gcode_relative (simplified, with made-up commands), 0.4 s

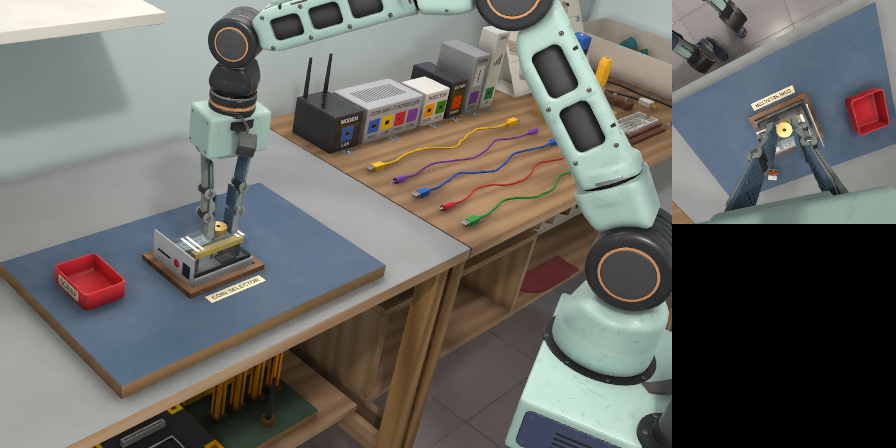R 585 56 124, 1 -1 -100, 49 87 0, 25. Camera 83 977 757, 29 -81 -50, -90 -41 15

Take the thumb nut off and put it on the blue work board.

G91 G1 X-30.9 Y37.8 Z-22.4 A0.4 B0.3 C-15.2 S1.4
